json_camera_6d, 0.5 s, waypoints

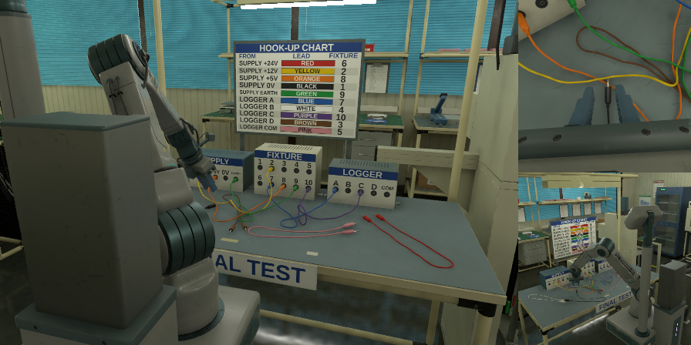R -164 46 1239, 32 73 61, 75 20 -63, 28. Base. Camera 466, 0 -96 -28
{"arm": {"position": [-0.164, 0.046, 1.239], "rotation": [0.579, -0.659, 0.480, 0.748, 0.196, -0.634], "gripper": 0.028}, "base": [0.000, 0.000, 0.000]}

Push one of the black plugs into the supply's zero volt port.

{"arm": {"position": [-0.168, 0.064, 1.236], "rotation": [0.598, -0.656, 0.462, 0.724, 0.194, -0.662], "gripper": 0.028}, "base": [0.000, 0.000, -0.001]}
